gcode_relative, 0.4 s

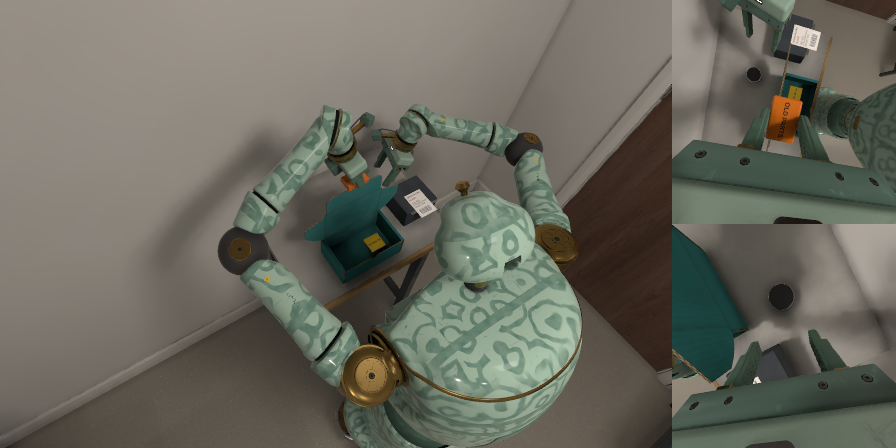R 575 -171 129, 9 33 -94, 96 -28 -1, 66. L 484 7 325, 2 -34 -94, -100 -1 -1, 39. Base. Camera 2 383 1076, 44 -30 -85, -53 -85 3

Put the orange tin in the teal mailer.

T1 G91 G1 X22.1 Y65.5 Z-29.4 A0.5 B-0.2 C-3.8 S66.3
T2 G91 G1 X-51.6 Y-21.0 Z-62.9 A0.0 B-0.2 C-0.6 S33.3
